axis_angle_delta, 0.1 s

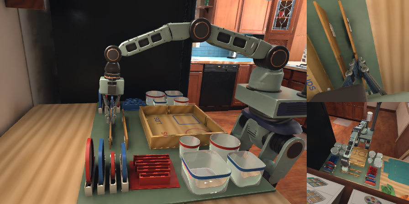R 732 -32 52, 6 0 -100, 100 -1 6, 5. Base. Camera 718 786 408, -20 -93 -32, -98 19 4

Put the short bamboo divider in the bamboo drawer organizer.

position: -0.2 0.0 2.3; rotation: -0.02 -0.06 -1.00 0.8; gripper: 0.0
